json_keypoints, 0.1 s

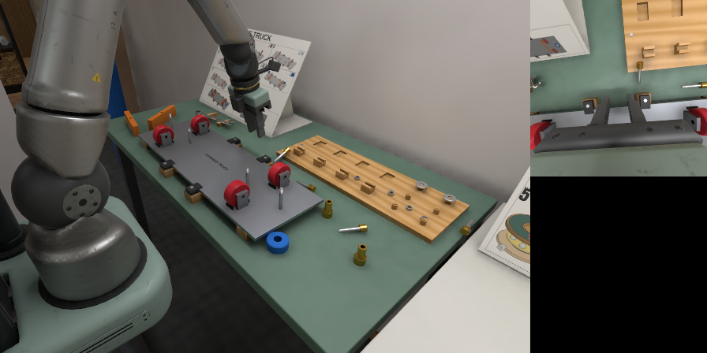R 501 161 57, 23 0 -97, 0 -100 0, 30. Base. Camera 27 -465 423, 53 65 -55, 78 -62 1
{"arm": {"points": [473.7, 160.5, 174.0, 500.9, 185.8, 57.1, 501.0, 135.3, 57.1]}, "base": [0.0, 0.0, 0.000]}

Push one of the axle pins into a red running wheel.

{"arm": {"points": [505.0, 125.6, 167.5, 537.2, 150.5, 51.8, 537.3, 100.0, 52.0]}}
